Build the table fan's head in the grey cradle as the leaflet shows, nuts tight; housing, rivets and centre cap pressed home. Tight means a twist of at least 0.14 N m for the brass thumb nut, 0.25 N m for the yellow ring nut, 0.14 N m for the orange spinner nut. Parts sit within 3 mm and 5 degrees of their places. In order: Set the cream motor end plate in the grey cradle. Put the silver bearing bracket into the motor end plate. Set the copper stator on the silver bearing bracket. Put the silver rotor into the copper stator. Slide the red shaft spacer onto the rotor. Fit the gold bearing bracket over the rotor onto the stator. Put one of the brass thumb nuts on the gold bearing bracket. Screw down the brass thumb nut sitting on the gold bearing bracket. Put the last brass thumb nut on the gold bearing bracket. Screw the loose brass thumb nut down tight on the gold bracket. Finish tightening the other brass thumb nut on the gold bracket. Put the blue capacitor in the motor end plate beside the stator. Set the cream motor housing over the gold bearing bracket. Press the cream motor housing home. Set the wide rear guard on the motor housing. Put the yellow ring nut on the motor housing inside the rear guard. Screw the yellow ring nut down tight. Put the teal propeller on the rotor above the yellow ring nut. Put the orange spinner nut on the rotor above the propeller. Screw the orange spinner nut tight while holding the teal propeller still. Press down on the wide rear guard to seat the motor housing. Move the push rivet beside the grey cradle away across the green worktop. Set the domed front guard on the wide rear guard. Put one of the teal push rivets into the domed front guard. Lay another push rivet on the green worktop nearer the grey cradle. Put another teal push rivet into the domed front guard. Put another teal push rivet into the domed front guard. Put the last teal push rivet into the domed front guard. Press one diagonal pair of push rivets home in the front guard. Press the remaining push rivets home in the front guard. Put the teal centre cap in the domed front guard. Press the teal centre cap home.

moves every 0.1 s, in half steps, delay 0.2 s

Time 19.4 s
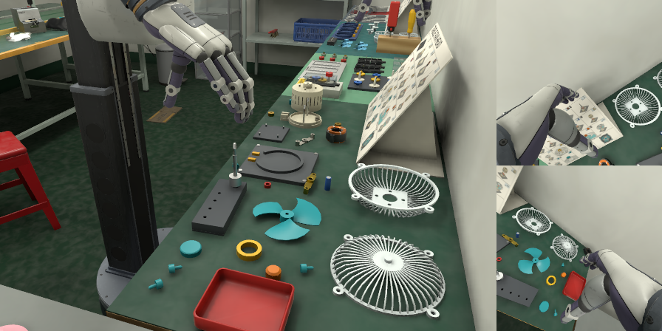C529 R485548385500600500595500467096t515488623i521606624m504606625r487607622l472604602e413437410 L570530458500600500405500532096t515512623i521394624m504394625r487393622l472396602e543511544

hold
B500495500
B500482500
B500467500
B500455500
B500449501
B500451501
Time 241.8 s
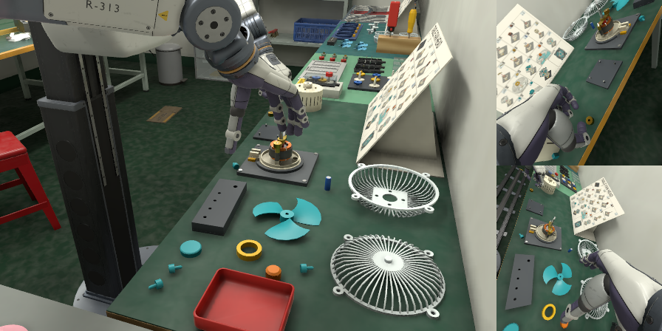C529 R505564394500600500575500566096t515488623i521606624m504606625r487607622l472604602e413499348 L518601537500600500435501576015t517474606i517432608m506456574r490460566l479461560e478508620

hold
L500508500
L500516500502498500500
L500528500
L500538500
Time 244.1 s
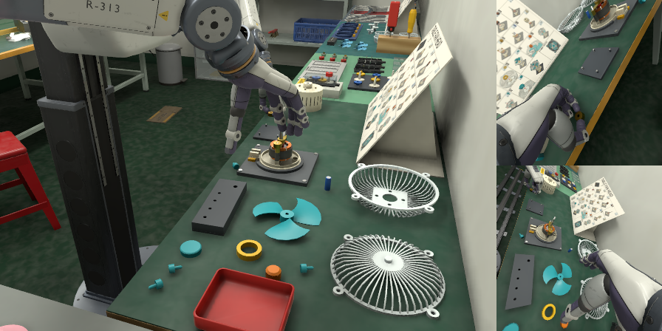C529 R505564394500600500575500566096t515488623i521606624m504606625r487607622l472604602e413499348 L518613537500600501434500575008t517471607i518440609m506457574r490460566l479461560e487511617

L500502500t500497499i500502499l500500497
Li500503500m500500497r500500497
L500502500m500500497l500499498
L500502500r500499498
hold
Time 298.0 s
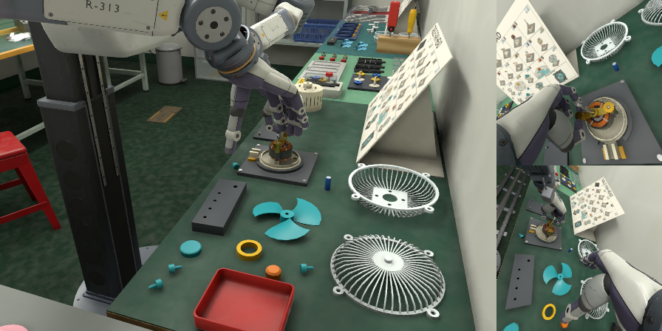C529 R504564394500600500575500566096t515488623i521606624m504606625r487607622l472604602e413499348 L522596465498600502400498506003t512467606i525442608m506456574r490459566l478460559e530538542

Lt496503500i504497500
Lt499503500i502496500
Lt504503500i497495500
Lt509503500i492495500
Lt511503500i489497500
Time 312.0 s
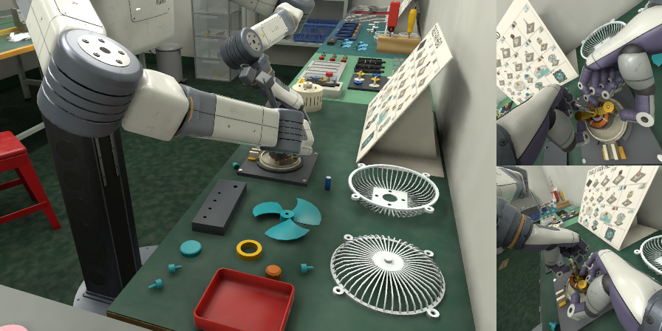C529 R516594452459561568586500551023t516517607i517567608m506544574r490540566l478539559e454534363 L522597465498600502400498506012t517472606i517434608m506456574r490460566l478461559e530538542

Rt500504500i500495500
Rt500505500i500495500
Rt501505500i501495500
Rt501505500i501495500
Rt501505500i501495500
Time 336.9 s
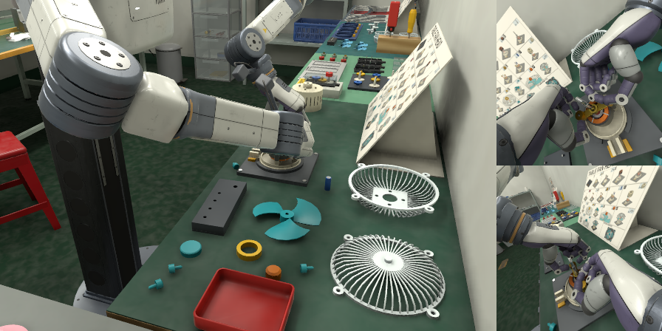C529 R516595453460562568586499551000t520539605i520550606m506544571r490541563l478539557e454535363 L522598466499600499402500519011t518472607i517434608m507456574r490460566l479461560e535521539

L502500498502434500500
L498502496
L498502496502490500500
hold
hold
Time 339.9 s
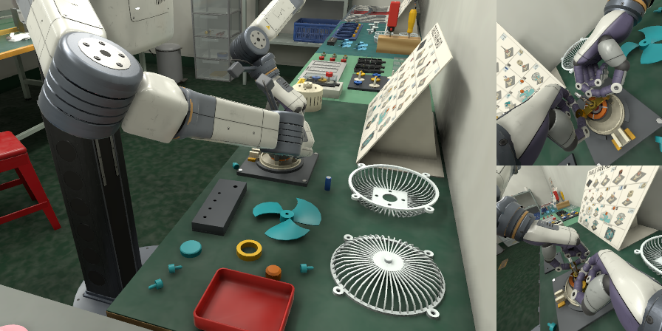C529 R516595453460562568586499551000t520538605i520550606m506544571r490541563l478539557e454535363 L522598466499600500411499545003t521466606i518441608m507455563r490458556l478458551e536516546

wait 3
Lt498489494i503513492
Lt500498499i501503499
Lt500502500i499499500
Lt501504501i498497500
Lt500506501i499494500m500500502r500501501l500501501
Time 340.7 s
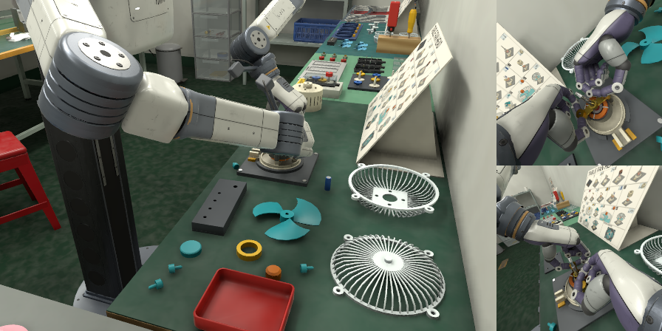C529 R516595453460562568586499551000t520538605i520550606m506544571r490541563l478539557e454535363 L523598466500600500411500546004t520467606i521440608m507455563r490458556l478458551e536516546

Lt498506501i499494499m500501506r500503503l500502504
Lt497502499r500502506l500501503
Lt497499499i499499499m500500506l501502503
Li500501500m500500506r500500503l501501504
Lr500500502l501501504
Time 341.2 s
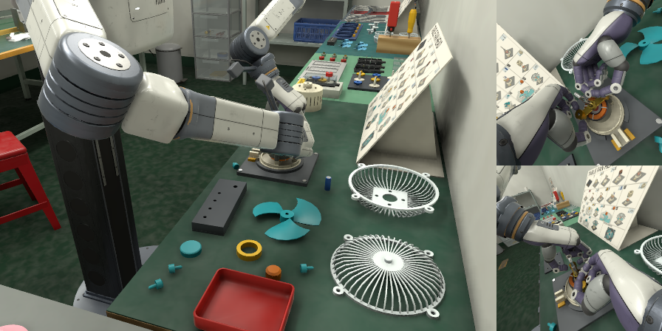C529 R516595453460562568586499551000t520538605i520550606m506544571r490541563l478539557e454535363 L522598466500600500411500546014t519474607i518433608m507456568r490460559l478460554e536517546

Lr500500502
Lr500500502
Lr500500502l500500501
Lm499500501r500500502
Lr500500502
L502500498500498500500
L502500498500474500500
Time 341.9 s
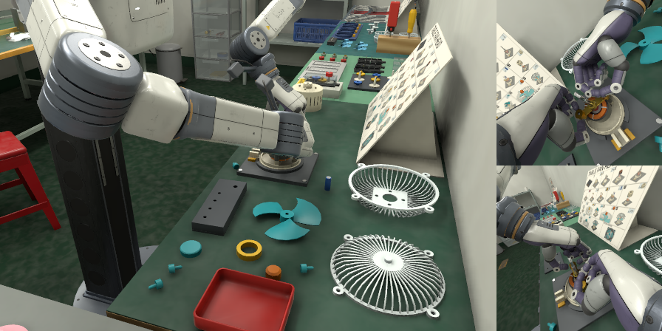C529 R516595453460562568586499551000t520538605i520550606m506544571r490541563l478539557e454535363 L522598466500600500411500546011t517472606i518434608m506456574r490460565l478461559e536517546

L502502498500442500500e496534456
L502502496500424500500
L502502496500418500500e488548439
L502502498502418500500
L502502498502418500500
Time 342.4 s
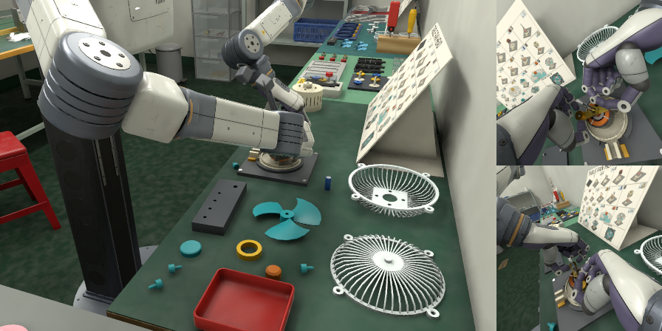C529 R516595453460561568586499551000t520538605i520550606m506544571r490541563l478539557e454535363 L522598466500600499400500507011t517472606i518434608m506456574r490460566l478461559e535522539

L500500496502444500500e486532463
L497500494502474500500
hold
L500502498500500500500
hold
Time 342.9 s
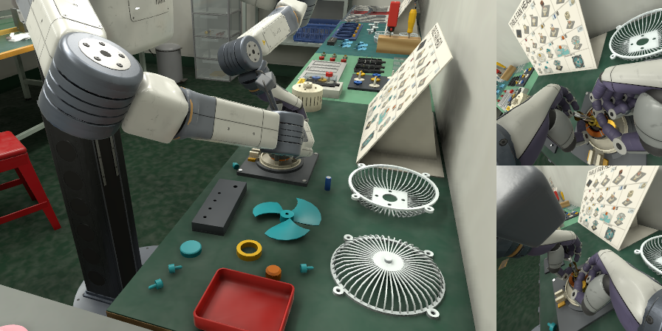C529 R516595453460561568586499551000t520538605i520550606m506544571r490541563l478539557e454535364 L522597465500600500408500461011t517472606i518434608m506456574r490460566l478461559e532532528

hold
Lt500496500i500504500
L504502500t500495500i500505500
Li500505500
L502502500500502500500t500499500i500505500
L502502500500512500500t500502500i501505500
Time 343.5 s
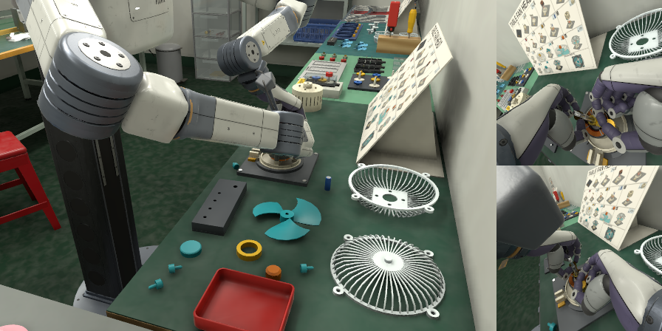C529 R516595453460562568586499551000t520538605i520550606m506544571r490541563l478539557e454535363 L521598465500600500408500461007t517469607i518437608m506457574r490460566l478461559e532532528

L504502502500524502500t501498498i501504498
L502502502500530502500t501489494i502511493m500500497r500500498l501499498
L502502500500530500500t501485493i502512492r500500497
L502502500500530500500m501500497l501499497e508478515
L502502500500530500500i503513492m501500497r500500497
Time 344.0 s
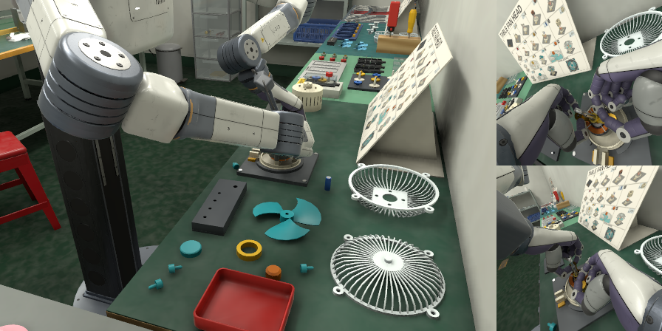C529 R516595453460561568586499551000t520538605i520550606m506544571r490541563l478539557e454535363 L522598466500600500403500476004t518468606i518440608m506456573r490460565l479461558e533530531

L504502500500532500500t500486493i503514491m500500497r500500497l500500498
L504502500500532500500t500484491i504516489m500500497l500500498
L504502500500530500500t499483490i501518488m500500497r500500497l500500498
L504502500500530500500i502518488m500500497l500499498
L504502502500530502500m500500497r500499497l500499498e506474522
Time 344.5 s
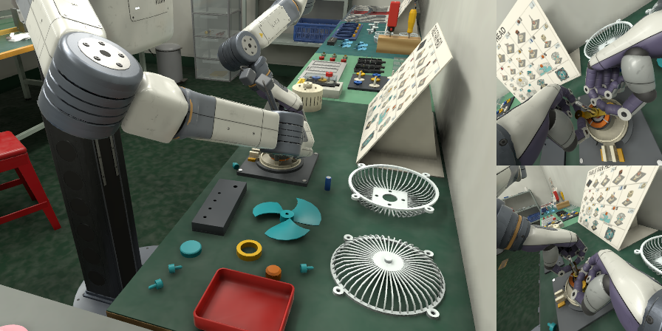C529 R516595453460562568586499551000t520538605i520550606m506544571r490541563l478539557e454535364 L522598466500600500400500504004t520467606i518440608m506456568r490460561l479460555e534525536

L504502500500532502500m500500497l500499498
L504502500500532500500
L504502500500532500500m500499498r500499498l500499498
L504502498500532500500
L504502498500530500500
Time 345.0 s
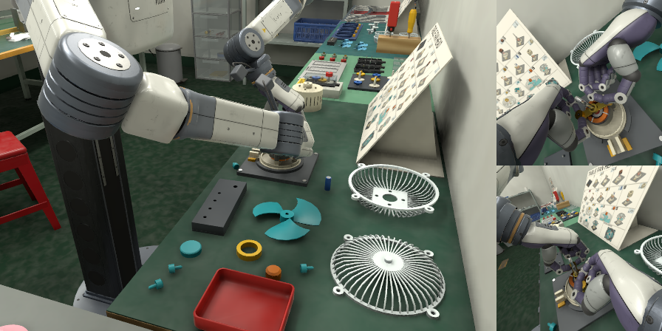C529 R516595453460561568586499551000t520539605i520550606m506544571r490541563l478539557e454535363 L522598466500600500405500530004t522467606i518440608m507456564r490459558l478459552e536520541

L504502498500520500500i504518487r499498499
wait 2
Lt498487493i503514491
Lt499495498i501505497
Lt500501500i500499500r500501500
Lt500503500i499497500
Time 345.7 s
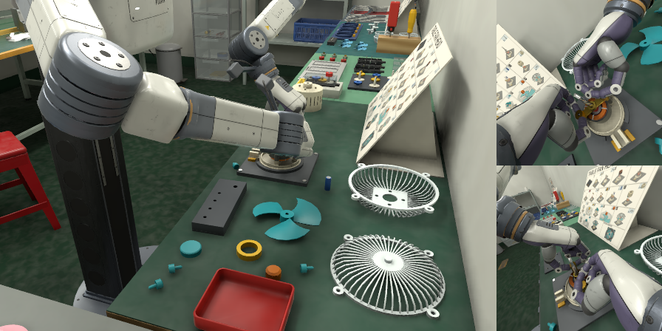C529 R516595453460562568586499551000t520538605i520550606m506544571r490541563l478539557e454535363 L522598466500600500411500545005t522467606i518440608m506455563r490457556l478458551e536517545

Lt500505500i500495500
hold
L502502500t499502500i500497500m500501502r500500502l500501501
Lt497500500m500501506r500501504l500502504
Lt496499500m500502507r501503505l501503504
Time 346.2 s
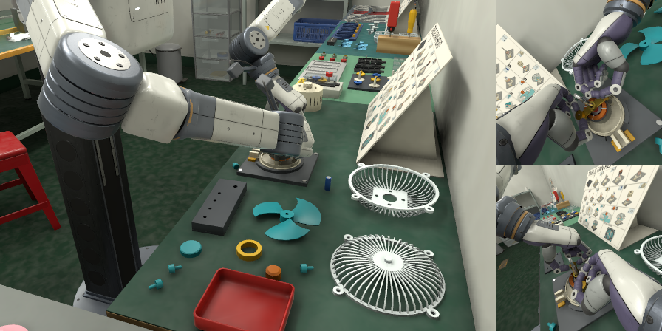C529 R516595453460561568586499551000t520538605i520550606m506544571r490541563l478539557e454535363 L522598466500600500411500545011t523472606i518436608m506455563r490458556l478458551e536517545

Lm500501507r500501506l501501505
Lt498500500m500500506
Lr500499503l500500502
Lt499500500r500500502l500500502
Lr500500502
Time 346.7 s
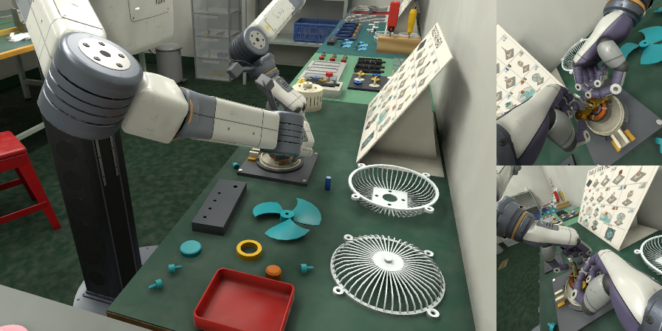C529 R516595453460562568586499551000t520538605i520550606m506544571r490541563l478539557e454535363 L522598466500600500411500545011t519472606i518434608m506457572r490460563l479460556e536517545

Lr500500502l500500502
hold
L502498498
L502494498l501500501
L502488498500502500500t500499500i500502499
L504484500500506502500t500498500m500500499r500500499l501500499
L504482502498516502500i500501499m500499500r500501500l500501500e502472520
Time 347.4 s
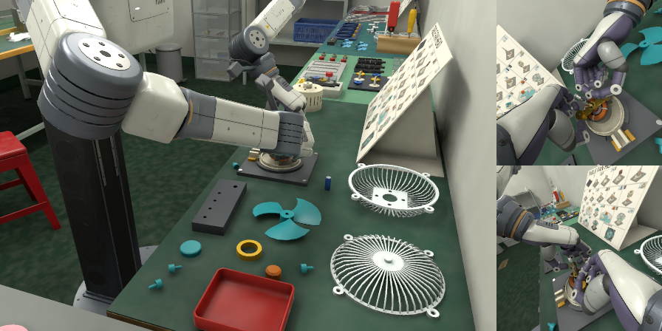C529 R516595453460562568586499551000t520538605i520550606m506544571r490541563l478539557e454535363 L522597466500600500411500545011t518472606i518434608m506457574r490460566l478461559e536517545

L504486504498526502500i500501500m500500499r500500499l500500499
L504492504498532502500i500501500m500500498r500500498l500500499
L505496506498536502500l500499498
L505496506498538504500t500497500i500503500m500500502r500500501l500500501
L505496506498540504500t500499500i500501500m500500502r500500501l500500501e495468533
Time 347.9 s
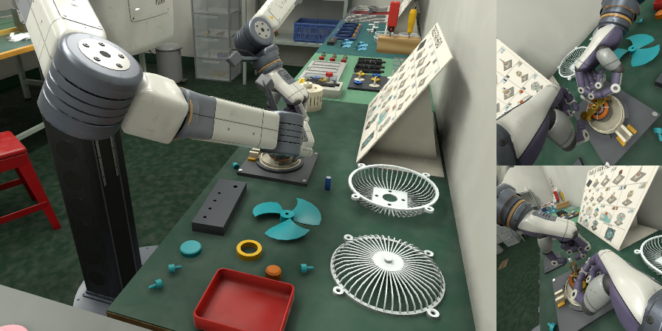C529 R516595453460561568586499551000t520539605i520550606m506544571r490541563l478539557e454535363 L523593466499600499419500559008t518470606i518436607m507457573r490460565l479461559e536511551

L504498504498540504500t500497500i500502500m500500502r500500502l500500502
L506498503496540502500t500500499m500499500r499500500l501500500
L506498503498538502500t500499500m500500501r500500501l500500501
L505498506498538504500i500501500m500500499r500500499l500500499
L504496504499538506500i500500501m500500501r500500501l500500501e497466506
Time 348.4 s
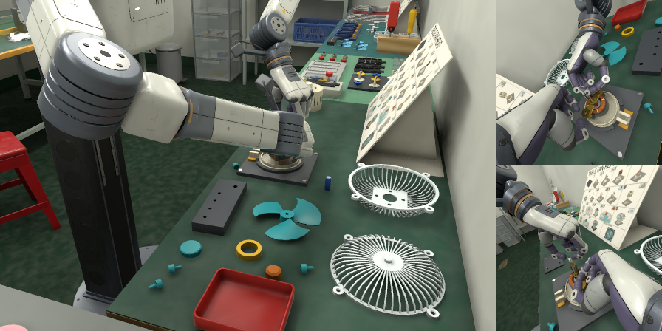C529 R516595453460561568586499551000t520539605i520550606m506544571r490541563l478539557e454535363 L523592467496600498445500583004t518467606i518438608m507457574r490460566l479461559e535504559

L506498503497534506500i500502500m500500499r500500499l500500499e496472504
L504498502495526513500t500496500i501505500m500500501r500500501l500500501e498472498
L502502498494516521500
L503500494492506525500i501505500
L503502494494500523500t500498500i501505500
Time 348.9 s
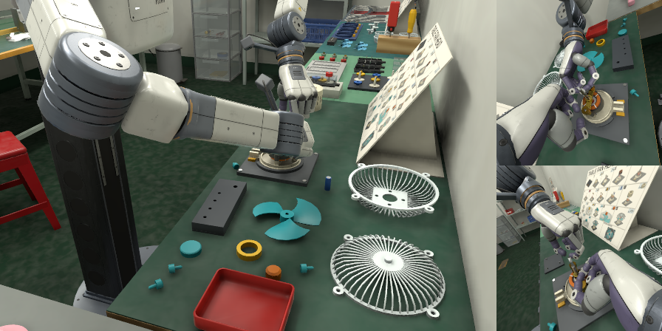C529 R516595453460562568586499551000t520539605i520550606m506544571r490541563l478539557e454535364 L523591469490600498472499596003t518466606i518441608m507457574r490460565l478461559e534496560

L507500491494496519500i500505500e500462458
L505502491494496517500t500498500
L501502494494496521500t500498500e499484474
L498504498494496525500t500496500e501504492
L498504500495498529500t500496500e503516506
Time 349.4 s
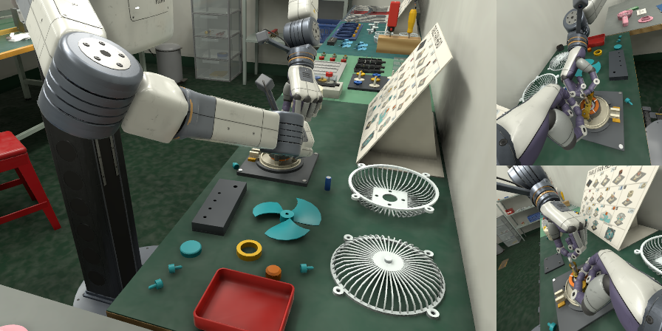C529 R516595453460561568586499551000t520538605i520550606m506544571r490541563l478539557e454535364 L523591467473596491473501596000t518462606i519448608m507457574r490460566l478461560e534486551

L498506500495496533500t500500499i500501499
L501506494491494533500t500499499i501503499m500500498r500500498l501500498
L501506490489492535500e505540514
L501506492490494537500m500500497r500500497l501500497e505552514
L499506492488494537500i500502499l500500498e504556518
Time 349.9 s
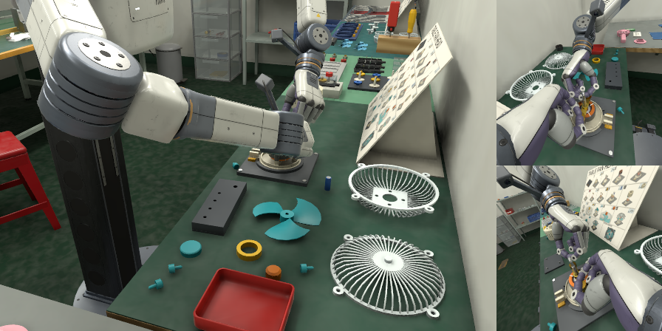C529 R516595453460562568586499551000t520539605i520550606m506544571r490541563l478539557e454535363 L522591466452586484470500595000t518461606i519448608m507457574r490460566l478461560e535490551

L499508492487494535500m500500498r500499498e502558518
L499510494489494529500e500556520
L502514496492496521500e498550516
L502516496495498513500e497538512
L502514498e498524504
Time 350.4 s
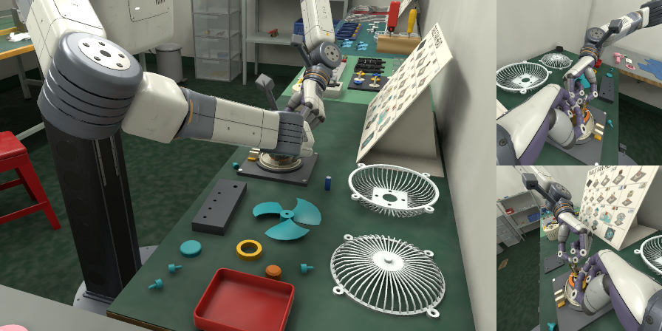C529 R516595453460562568586499551000t520538605i520550606m506544571r490541563l478539557e454535363 L520592464430566474465500594000t518461607i519449608m507457571r490459563l479461557e535504555

R496516496 L502508498e498512504
R496512496
R498504496498500500500
R498494498496502498500
R498490498496502498500e493494495
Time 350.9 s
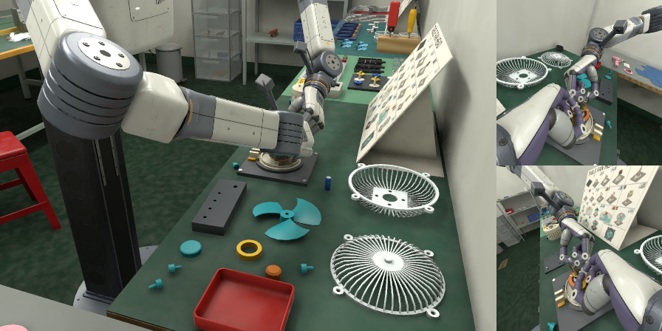C529 R516595452460562568586499551000t520539605i519550606m506544571r490541563l478539557e454535363 L520594464426561472464500593000t518461607i519449608m507457570r490459562l479461557e535510556

Rm500500499e486516499
Re478536504
Re475546509
Re473548511
Re473550515
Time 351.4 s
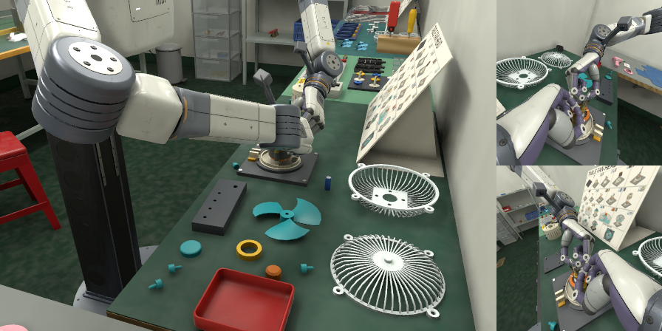C529 R516593452461564567586500551000t518539606i519551607m506544570r490541563l478539557e451537363 L520594463426561472464500593000t518461607i519449608m507457570r490459562l479461557e535510556

Re476548516
Re476548520
Re476550522
Re476552526
R500500500492504497500t499500500i500501500m500500501e478536518
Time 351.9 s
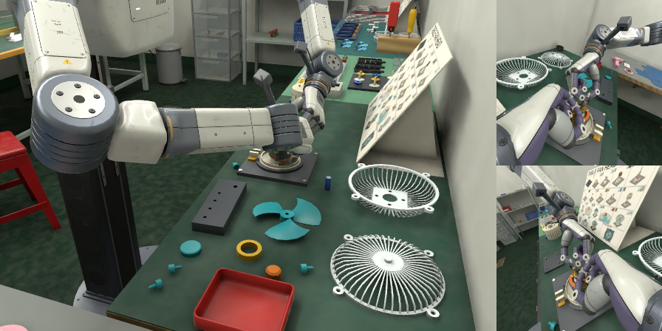C529 R516593452461563567586500551000t518539606i519551607m506544570r490541563l478539557e445549366 L520594463426561472464500593000t518461607i519449608m507457570r490459562l479461557e535510556

R500496500483508492500t500495502i499507500m500500502r500500502l501500501
R498494498475510486500t499491501i498513501m500499503l500500502
R498496498470512485500t500490501i498513500m500500502r500499503
R498498500468514485500m500500502r500500502
R500498500468514485500t500497499r500500501
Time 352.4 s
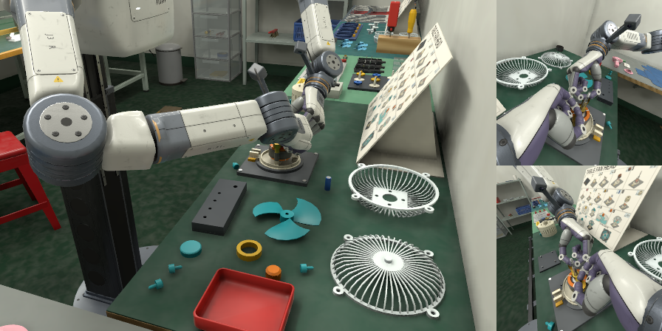C529 R516593452467572561588501547000t517535607i519557608m506544572r490541564l479539558e440554368 L520594463426561472464500593000t518461607i519449608m507457570r490459562l479461557e535510556

R498500500466514485500i500501500l501500501
R500500498467514487500
R500500500467514487500
R500500500467514487500
R500502500465514489500
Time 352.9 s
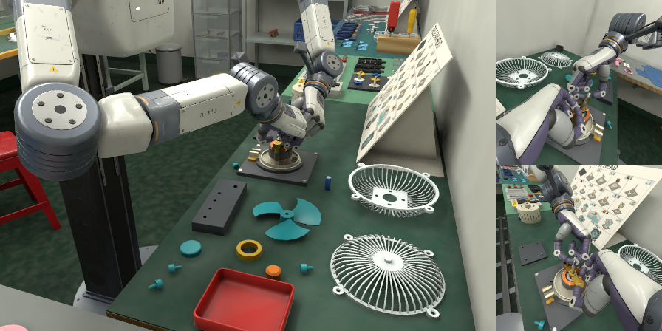C529 R516594451484590541594501535011t517529606i518565608m506543574r490541566l479539560e440550365 L520594463426561472464500593000t518461607i519449608m507457570r490459562l479461557e535510556

R500502500465514491500
R500502502465512491500
R500500502467512491500
R502500500473510495500
R502500500481508496500
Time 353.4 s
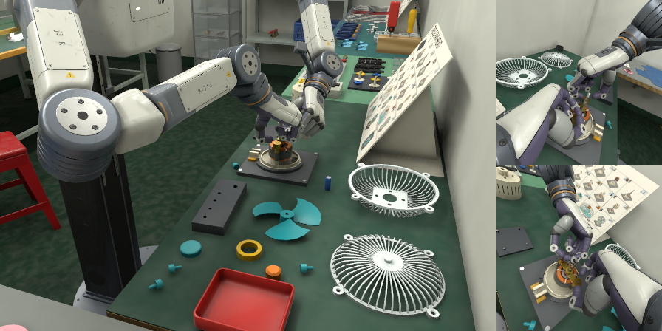C529 R516594450496599514597501524011t517529606i518565608m506543574r490541566l479539560e445554370 L520594463426561472464500593000t518461607i519449608m507457570r490459562l479461557e535510556

hold
hold
hold
hold
hold
R500500500
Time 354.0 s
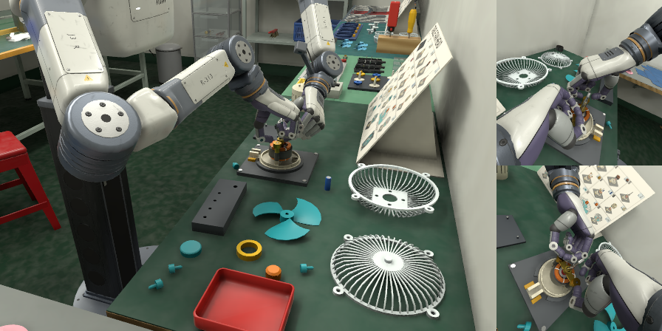C529 R517594449500600500598500518011t517529606i518565608m506543574r490541566l479539560e449556374 L520594463426561472464500593000t518461607i519449608m507457570r490459562l479461557e535510556

L498500500
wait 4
L500506502
L500510502
L500512500
L498514500
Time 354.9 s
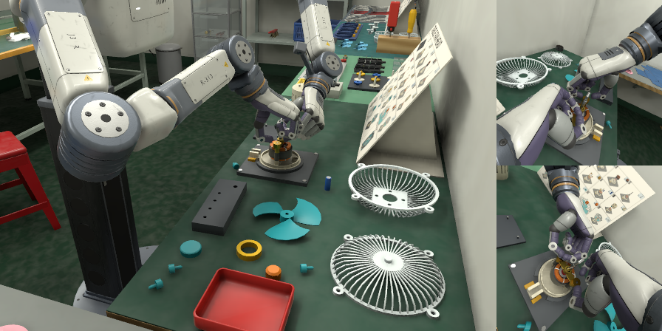C529 R517594449500600500598500518011t517529606i518565608m506543574r490541566l479539560e449556374 L520595463426561471464500593000t518461606i519449608m507457570r490459562l479461557e535510556

hold
hold
R502508500 L498514502
R502514500 L498518502
R500516500
R500516500
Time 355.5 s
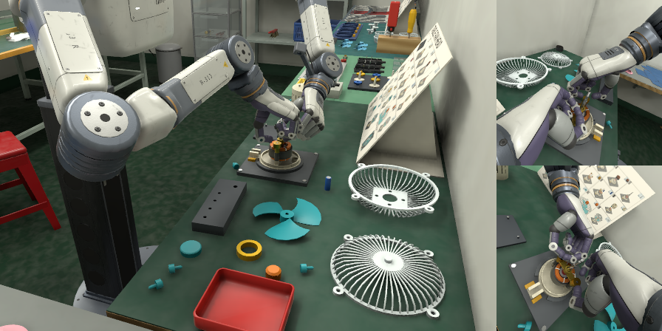C529 R516595449500600500598500518011t517529606i518565608m506543574r490541566l479539560e449556374 L520595463426561471464501593000t519461606i520449607m507457570r490459562l479461557e535510556

R502510500
hold
hold
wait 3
R506502499
hold
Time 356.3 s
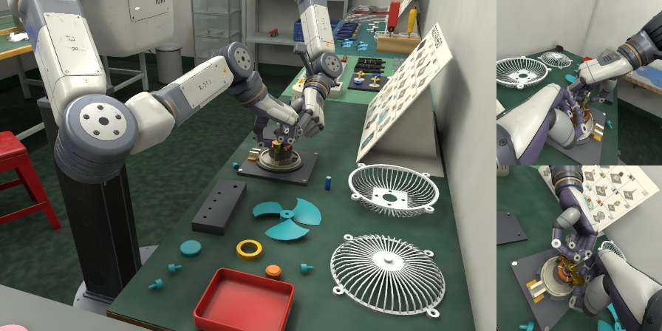C529 R516598449500600500598500518011t517529606i518565608m506543574r490541566l479539560e448557374 L520595463426561471464501593000t519461606i520450607m507457570r490459562l479461557e535511556

hold
hold
R502500498498500500500t500505500i500495500
hold
R502502498
R502502498500502500500t500498500i501495500
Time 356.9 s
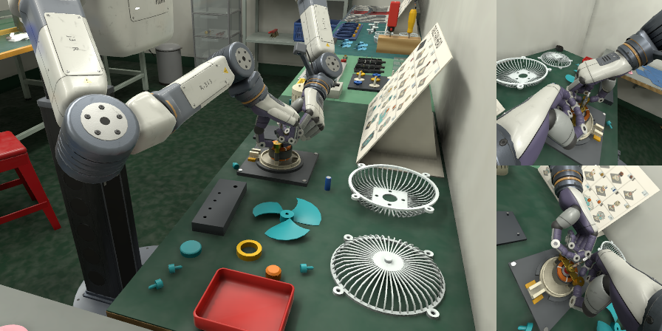C529 R517598449500600499598500518008t517530606i518564608m506543574r490541566l479539560e448557374 L520595463426561471464501593000t519461606i520450607m507457570r490459562l479461557e535511556

R502502498500514500500i500497500
R502502500500528500500t501505497i502493496m500500499r500500499l500500499
R502502500502536500500t502514494i503487492m500500497r500500497l500500497
R500500500502538500500t501512494i502489493
R500500502500536500500t501512495m500500497r500500497
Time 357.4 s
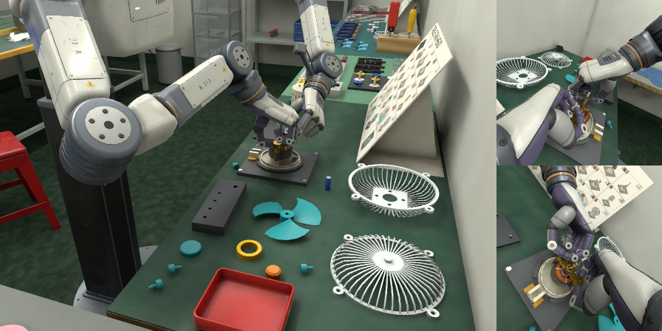C529 R517598449500600499600500505005t517531606i519559608m506543573r490541565l479539559e449559376 L520595463426561471464501593000t519461606i520450607m507457570r490459562l479461557e535511556

R502500504500536500500t502513493i501487491m500500497r500500497l501501498e517520532
R502500500500538500500t503515492i503485490m500500497l501501498
R502500500500538500500t504517491i504483489m500500497r500500497l501501498
R502500500500538500500t504517490i504482488m500500497r500500497l500500498
R502500500500538500500m500500497l500500498
